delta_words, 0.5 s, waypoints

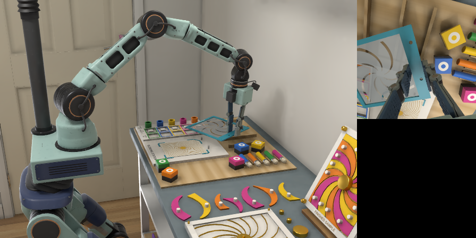R 213 663 1563, -5 100 6, 70 8 -71, 27. Base. Camera 747, 0 37 93, 100 0 0

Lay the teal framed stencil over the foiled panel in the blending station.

R left 80 up 4 near 12 ccw 44 tipleft 1 close 4
